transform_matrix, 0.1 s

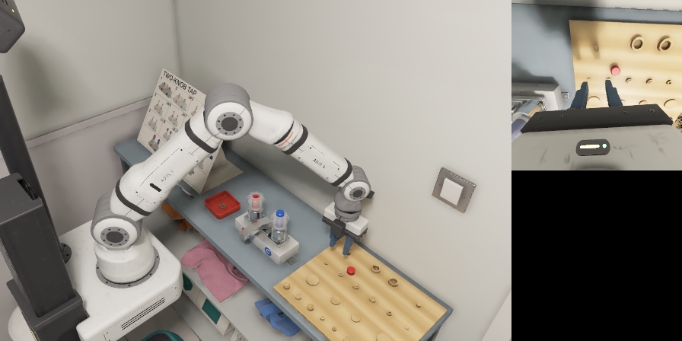R 519 -345 939, -1 1 -100, 10 -99 -1, 32. Base. Camera -249 -807 1873, 54 57 -62, 74 -68 2
matrix: 0.995 0.100 -0.014 0.519 0.100 -0.995 0.007 -0.345 -0.013 -0.009 -1.000 0.939; gripper: 0.032
base: 0.000 0.000 0.000

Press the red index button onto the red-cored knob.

matrix: 1.000 0.018 -0.009 0.527 0.018 -1.000 0.005 -0.381 -0.009 -0.005 -1.000 0.914
